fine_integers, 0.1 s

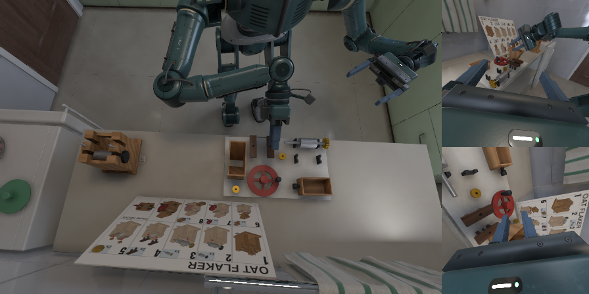R 511 -78 148, 78 -11 -62, 61 -11 79, 27. L 389 218 190, 35 -93 -7, -93 -34 -10, 110. Base. Camera 673 -250 739, -29 2 -96, 14 99 -2
51050,-7842,14824,17957,15232,7684,2652,38864,21781,19039,14921,-11537,14955,11000,0,0,0

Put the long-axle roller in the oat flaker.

47009,-4530,14477,17349,14709,8114,2352,38861,21783,19040,14920,-11535,14956,11000,7,-1,-1
